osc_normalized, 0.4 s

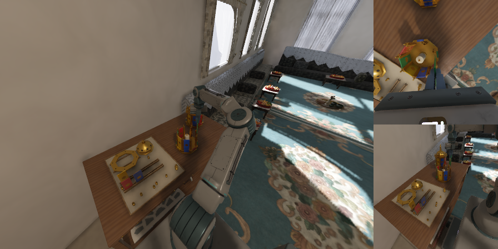R 461 -429 267, 0 0 -100, -71 -70 1, 3. Base. Camera -13 122 797, 58 -54 -61, -68 -74 1

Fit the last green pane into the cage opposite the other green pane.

[0.001, -0.003, -0.123, -0.003, 0.000, 0.013, 1.00, 0.000, 0.000, 0.000]
